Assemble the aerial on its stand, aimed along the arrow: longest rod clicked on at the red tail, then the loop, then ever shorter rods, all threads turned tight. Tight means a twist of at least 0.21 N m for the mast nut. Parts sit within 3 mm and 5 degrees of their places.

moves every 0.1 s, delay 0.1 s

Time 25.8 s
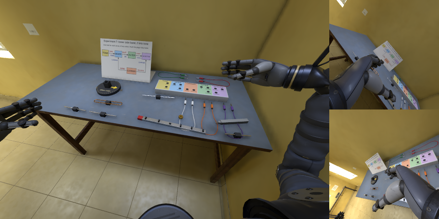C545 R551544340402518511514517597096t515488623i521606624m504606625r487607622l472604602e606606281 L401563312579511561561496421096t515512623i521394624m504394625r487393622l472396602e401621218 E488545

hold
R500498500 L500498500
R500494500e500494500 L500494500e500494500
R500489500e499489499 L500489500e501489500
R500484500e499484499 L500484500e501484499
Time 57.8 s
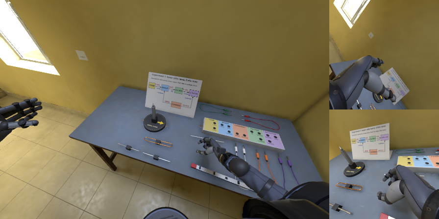C545 R549654330432569525533498594022t515521624i515573625m506543574r490540566l479539560e615604232 L401563312579511561561496421096t515512623i521394624m504394625r487393622l472396602e401621218 E488545

R529496459497501495500
R529497460497501493500
R530501461497501492500
R530504463496501492500
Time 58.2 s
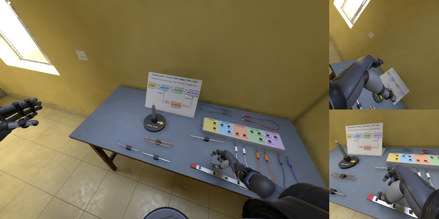C545 R565653310441577523535498594022t515521624i515573625m506543574r490540566l479539560e620585211 L401563312579511561561496421096t515512623i521394624m504394625r487393622l472396602e401621218 E488545

R527507471496500492500e496478476
R523511479497500493500e484496474
R521513483497501493500e475508471
R522519486496501492500e479511481
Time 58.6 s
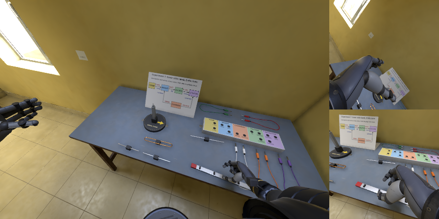C545 R575657300449584520535499594022t515521624i515573625m506543574r490540566l479539560e617580202 L401563312579511561561496421096t515512623i521394624m504394625r487393622l472396602e401620218 E488545

R524527491496500491500e490510495
R521528497496500492500
R515523501497500494500
R509514502499500496500
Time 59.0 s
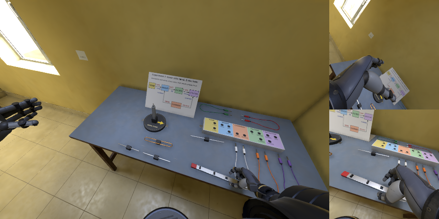C545 R585668297459590515536500593022t515521624i515573625m506543574r490540566l479539560e611585198 L401563312579511561561496421096t515512623i521394624m504394625r487393622l472396602e401621218 E488545

R503506501
R501502500
hold
hold
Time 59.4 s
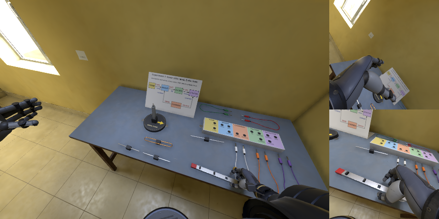C545 R587671297461591515536500593022t515521624i515573625m506543574r490540566l479539560e611587199 L401563312579511561561496421096t515512623i521394624m504394625r487393622l472396602e401621218 E488545

hold
R498506503499501499500
R496513506
R496517506
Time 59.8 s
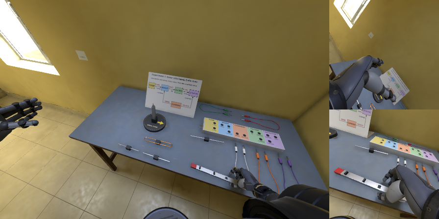C545 R586673298462591515536500593022t515521624i515573625m506543574r490540566l479539560e610589199 L401563312579511561561496421096t515512623i521394624m504394625r487393622l472396602e401621218 E488545

R497519505
R499518503
R500515501
R500509500
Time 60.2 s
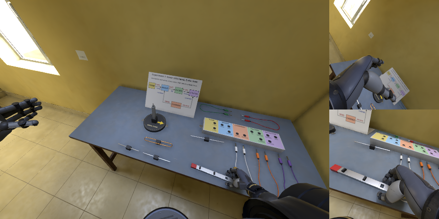C545 R585681300462591515536500593022t515521624i515573625m506543574r490540566l479539560e607595202 L401563312579511561561496421096t515512623i521394624m504394625r487393622l472396602e401621218 E488545

hold
hold
Rt500503500i499497500
Rt500504500i500496500
hold
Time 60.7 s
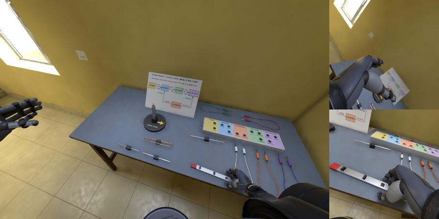C545 R585682300462591515536500593021t515521624i515572625m506543574r490540566l479539560e607597203 L401563312579511561561496421096t515512623i521394624m504394625r487393622l472396602e401621218 E488545

Rt500504500i500496500
Ri500496500
R500500500t500503500i500496500
Rt500503500i500496500
